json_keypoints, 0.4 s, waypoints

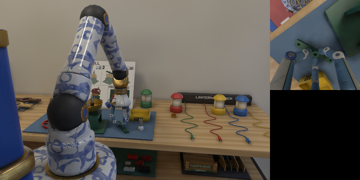R 485 99 32, -4 -4 -100, 64 77 -6, 21, tips 0 -18 146, 17 9 147, -16 10 146. Base. Camera -398 -445 503, 85 45 -28, 47 -88 0
{"arm": {"points": [490.4, 104.7, 151.8, 472.1, 83.5, 33.3, 498.3, 115.2, 30.8], "thumb": [0.0, -17.8, 146.1], "index": [16.6, 9.1, 146.7], "middle": [-16.3, 10.0, 146.4]}, "base": [0.0, 0.0, 0.000]}

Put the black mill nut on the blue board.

{"arm": {"points": [487.4, 112.3, 274.9, 458.8, 102.8, 156.4, 498.8, 127.7, 154.1], "thumb": [0.0, -20.8, 146.1], "index": [19.0, 9.9, 146.7], "middle": [-18.7, 10.8, 146.4]}}
